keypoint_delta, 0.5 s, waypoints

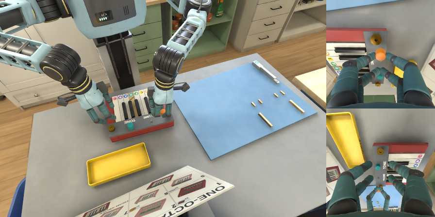R -209 479 364, 20 98 6, -28 0 96, 34, tips 19 -25 131, 19 25 131, -19 25 131, -19 -25 131. L -43 531 400, -20 98 -6, 28 0 -96, 15, tips 18 15 130, 19 -16 131, -19 -6 127, -19 5 127. Base. Camera 630, -4 79 62, 100 5 0

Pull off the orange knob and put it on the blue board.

R540520510501500496499500504t500500500i500500501m500500501r500500501 L619520540498500514506500486t500481492i500528485m500516490r500484490 B500500500
